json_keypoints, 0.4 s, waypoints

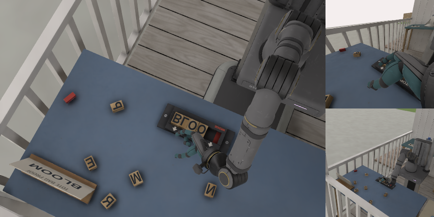R 443 -188 76, 28 -70 -66, -93 -38 0, 37, tips 13 5 105, 13 72 105, 6 37 63. Base. Camera 719 -105 1301, -28 -14 -95, -42 91 -1
{"arm": {"points": [409.6, -104.4, 155.2, 469.7, -177.2, 75.8, 417.1, -198.6, 75.9], "thumb": [12.8, 5.3, 104.9], "index": [13.0, 72.4, 105.5], "middle": [5.6, 36.8, 62.5]}, "base": [0.0, 0.0, 0.000]}

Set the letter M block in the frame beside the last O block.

{"arm": {"points": [488.4, -190.4, 115.9, 577.8, -229.0, 40.4, 541.3, -272.0, 40.2], "thumb": [12.7, 5.4, 105.0], "index": [13.1, 72.6, 105.5], "middle": [5.6, 36.9, 62.6]}}
